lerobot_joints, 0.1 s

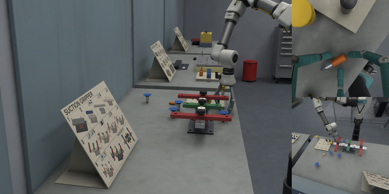R joints -53 136 5 118 -89 29 54, 345 -313 19, 0 0 -100, -100 1 0, 40, tips 0 -26 200, 23 13 200, -22 13 199. Torso joints 442. Base. Camera 455 1519 603, 17 -95 -27, -98 -18 0
{"j1.pos": -53.1, "j2.pos": 136.2, "j3.pos": 5.2, "j4.pos": 118.3, "j5.pos": -88.7, "j6.pos": 29.1, "j7.pos": 54.3, "grip.pos": 23, "thumb_x.pos": 0.0, "thumb_y.pos": -26.3, "thumb_z.pos": 199.5, "index_x.pos": 22.7, "index_y.pos": 13.3, "index_z.pos": 199.8, "middle_x.pos": -22.4, "middle_y.pos": 13.2, "middle_z.pos": 199.4, "t1.pos": 442.2, "forward.pos": 0.0, "left.pos": 0.0, "turn_left.pos": 0.0}

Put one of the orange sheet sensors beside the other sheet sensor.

{"j1.pos": -53.8, "j2.pos": 135.8, "j3.pos": 5.8, "j4.pos": 118.1, "j5.pos": -89.9, "j6.pos": 29.3, "j7.pos": 55.2, "grip.pos": 23, "thumb_x.pos": 0.0, "thumb_y.pos": -26.7, "thumb_z.pos": 199.5, "index_x.pos": 22.9, "index_y.pos": 13.2, "index_z.pos": 199.8, "middle_x.pos": -22.6, "middle_y.pos": 13.2, "middle_z.pos": 199.3, "t1.pos": 442.3, "forward.pos": 0.1, "left.pos": -0.1, "turn_left.pos": 0.0}
